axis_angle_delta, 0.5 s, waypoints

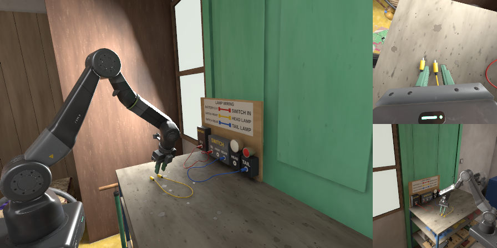R 507 210 45, -20 38 -90, 88 47 0, 31. Base. Camera 354 -707 450, 31 93 -20, 94 -33 -7

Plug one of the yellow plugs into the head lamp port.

position: -0.1 0.3 -2.8; rotation: 0.10 0.09 -0.99 0.3
base: 0.0 0.0 0.0
